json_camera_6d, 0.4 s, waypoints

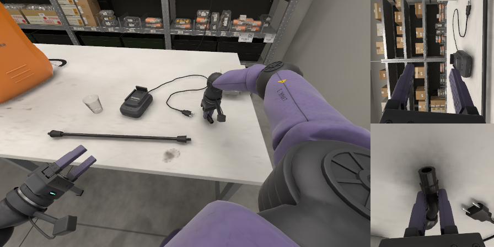R 100 -37 633, -4 60 80, -93 28 -25, 15. L -236 78 334, 56 -62 55, -13 59 80, 48. Camera 475, 0 -66 -75
{"right": {"position": [0.100, -0.037, 0.633], "rotation": [0.373, 0.753, -0.542, -0.927, 0.277, -0.253], "gripper": 0.015}, "left": {"position": [-0.236, 0.078, 0.334], "rotation": [0.821, 0.515, -0.246, -0.131, 0.589, 0.798], "gripper": 0.048}}

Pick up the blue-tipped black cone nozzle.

{"right": {"position": [0.062, -0.071, 0.558], "rotation": [0.718, 0.598, -0.357, -0.692, 0.554, -0.463], "gripper": 0.000}, "left": {"position": [-0.236, 0.078, 0.334], "rotation": [0.821, 0.515, -0.246, -0.131, 0.589, 0.798], "gripper": 0.048}}
